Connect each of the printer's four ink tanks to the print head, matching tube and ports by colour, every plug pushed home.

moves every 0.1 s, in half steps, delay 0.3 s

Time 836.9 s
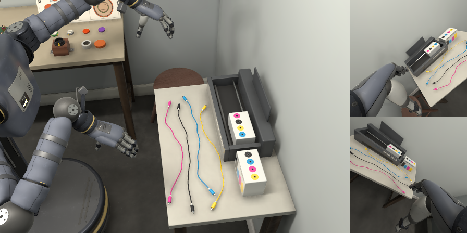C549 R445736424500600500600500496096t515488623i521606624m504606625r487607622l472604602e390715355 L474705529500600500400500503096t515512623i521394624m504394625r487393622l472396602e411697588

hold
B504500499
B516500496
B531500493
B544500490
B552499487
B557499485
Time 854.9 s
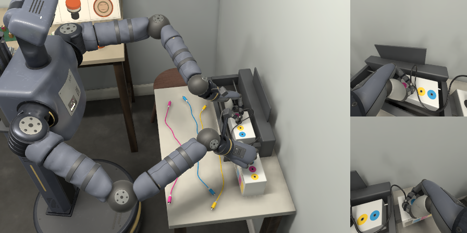C549 R555766438528582550588499452000t517537623i517557626m507545563r490543556l478542551e452743385 L550765480535586463425502434000t517463624i516442626m506455563r490457556l478458551e477712551

hold
R502512500t498515495i502481492
R500510500 L502510498
R500506500t499513496i503484494 L500508498t498486495i503517494
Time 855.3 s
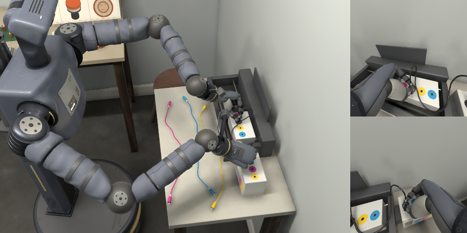C549 R555766439530582550588498452000t517537623i517557626m507545563r490543556l478542551e452744384 L550765480537586463425504434000t517463624i516442626m506455563r490457556l478458551e477713551

R500504500t500506498i501493498 L500504498t499494498i501507498
R500502500t501500500i501501500 L500502496t500501500i500499500
Rt501499500i500502500 Lt501502500i500498500
Rt501497500i500503500 Lt501503500i500497500
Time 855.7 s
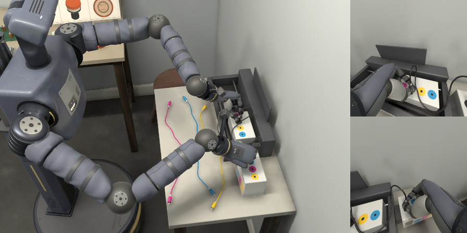C549 R555766439529582550588498452000t516536624i516557626m507545563r490543556l478542551e451744384 L550765480537586464425504434000t516463624i516442626m506455563r490457556l478458551e477713551

Ri500503500 Lt500504500i499497500
Rt500498500 Li499497500
Ri500503500m500500502r500499502l500500501 Lt500501500
Rt499499500i499501500m500499505r500497503l501498503 Lt499501500i500499499m500500503r500501502l500500502
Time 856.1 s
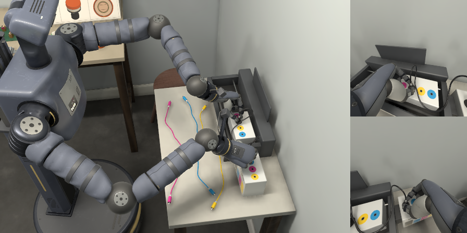C549 R554766439529582549588498452003t517534624i516560626m507545563r490543556l478542551e452744384 L550765479536586464425503434003t517465624i516439626m506455563r490457556l478458551e477712551

R500498500m500499504r500496505l501497504 Lm500501506r500502506l500501503
R502490502498500502500t499499500m500499507r500499506l501498505 L500492502498500500500m500501504r500502504l501503504
R502482504496500504500r500500505 L502484502496500502500m500501506r500503504l501502505
R502480504496500504500r500500503l501499502 L504482502494500502500t499501501i500501500m500501505r500502504l500500503
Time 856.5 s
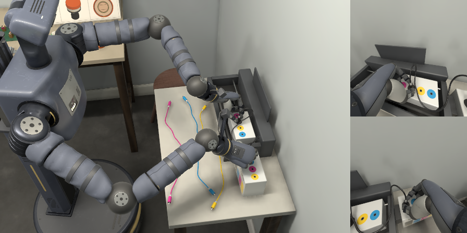C549 R554766439529582549588498452006t516532624i516563626m507544566r490541558l478540553e452744384 L550766479536586464425503434007t516468624i515437626m506455565r490458557l478458552e477713550

R502484504496500504500m499500502r500500502l500500502 L504486500l500500503
R502490502498500504500m499500502r500500502 L502492500498500500500m500500503
Lr500499502l501501502
Rm500500502l500500501
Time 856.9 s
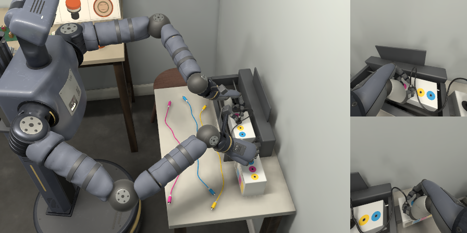C549 R555763439527584548588499452006t516532624i516563626m507543571r490540564l479539557e453742385 L550763479535585461425501434007t516468624i515436625m507456571r490461562l479461557e477712552

Rt499501501i500496500r500500501 Lt500496500i500503500r500499502
Rt499503501i500493500 Lt500494500i501505500
Rt499504500 Lt500494500i501505500
Rt500506500i501493500 Lt500494500i501505500
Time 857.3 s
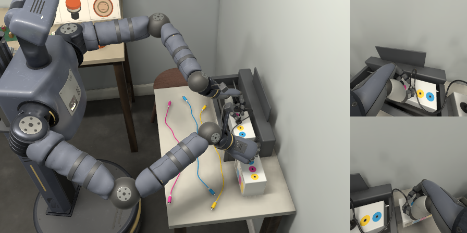C549 R555762439525585547588500452006t516532624i516563626m506543573r490540565l478539559e454740386 L551762479535585460425500434007t515469625i515437625m507456574r490460565l479461559e477711552

Rt500506499i501493499 Lt500494499i500505500
Rt500505500 Lt500494499i500505500
Rt500502499 Lt500496499i500504499
Rt500506498i501491497m500500499r500500499l501501499 Lt500491497i501509497m500500499r500500498l500500499
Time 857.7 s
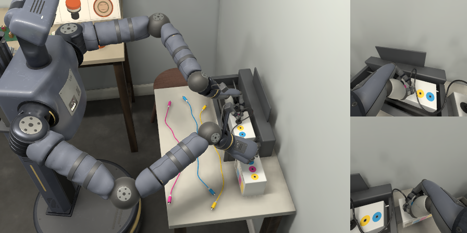C549 R555762439526585547588500452000t515536625i516555626m506543574r490540566l478539559e454740386 L551762479535585460425500434000t515462625i516443626m507456574r490460566l479461559e477712552

Rt501511496i502486495m500500497r500500497l501501497 Lt501487496i502512496m500500497r500500497l500500497
Li502512496l501500497
Rm500500497r500500497 Lm500500497r500500497
Rm500500497r500500497l500500498 Lt501487496m500500497r500500497l501499497
